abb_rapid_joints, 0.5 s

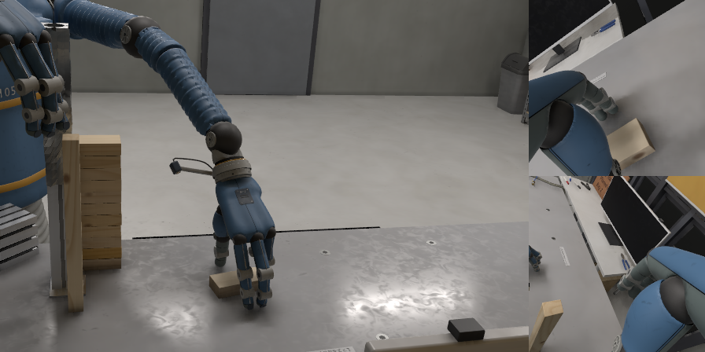R joints 166 18 -5 94 -13 -34 -6, 710 -442 1206, 0 0 -100, 100 0 0, 154, tips 26 -17 196, 37 167 198, 7 168 200, -22 168 194. L joints 97 -14 15 34 -4 -26 -18, 938 -60 777, 4 2 -100, -85 53 -2, 154, tips 26 18 196, 42 -167 198, 11 -168 199, -19 -64 107. Torso joints 198. Camera 1599 -1174 1555, -45 81 -38, 86 51 8
T_ROB_R: MoveAbsJ [166.0,18.1,-4.7,93.9,-13.4,-33.5,-5.9], vmax, fine, tool0;
T_ROB_R: g_MoveTo 153.6;
T_ROB_R: Set_thumb [26.3,-17.3,196.4];
T_ROB_R: Set_index [37.1,167.1,198.5];
T_ROB_R: Set_middle [7.0,167.9,199.6];
T_ROB_R: Set_ring [-22.1,168.4,193.7];
T_ROB_L: MoveAbsJ [97.3,-14.0,14.7,34.3,-3.9,-25.6,-18.5], vmax, fine, tool0;
T_ROB_L: g_MoveTo 153.6;
T_ROB_L: Set_thumb [26.2,17.6,196.3];
T_ROB_L: Set_index [42.0,-167.0,198.4];
T_ROB_L: Set_middle [10.9,-167.9,199.4];
T_ROB_L: Set_ring [-18.7,-64.2,107.1];
Set_torso [198.3];

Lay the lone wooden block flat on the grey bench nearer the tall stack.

T_ROB_L: MoveAbsJ [98.0,-13.9,14.7,35.5,-3.9,-25.0,-18.4], vmax, fine, tool0;
T_ROB_L: Set_thumb [26.1,17.6,196.3];
T_ROB_L: Set_index [41.9,-167.2,199.3];
T_ROB_L: Set_middle [10.7,-167.9,199.5];
T_ROB_L: Set_ring [-18.8,-64.2,107.0];
